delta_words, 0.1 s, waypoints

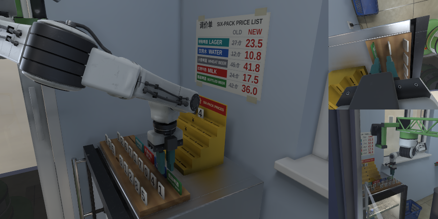R 0 388 638, 1 100 0, -89 1 -45, 21. Base. Camera 492, 0 30 95, 100 1 0

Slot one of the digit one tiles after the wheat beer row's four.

R left 8 down 10 near 16 tipaway 1 tipright 1 B500500500
